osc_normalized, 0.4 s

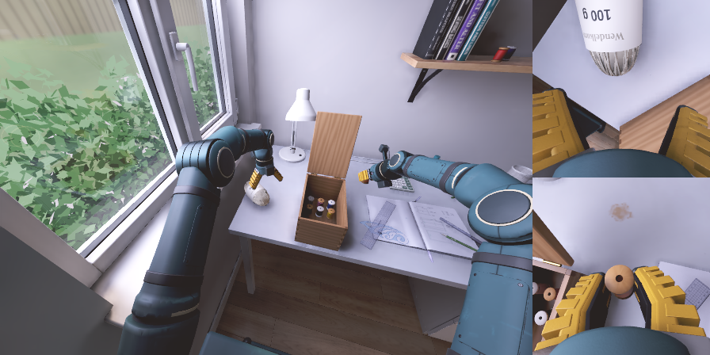R 788 -218 178, 59 24 -77, 37 -93 0, 24. L 682 178 143, -9 -10 -99, 62 -78 2, 82. Camera 92 21 683, 74 20 -64, 26 -97 0

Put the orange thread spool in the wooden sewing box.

[-0.274, 0.439, 0.094, 0.014, -0.101, -0.263, 0.70, 0.178, 0.284, -0.107, -0.027, 0.068, 0.306, -0.98]
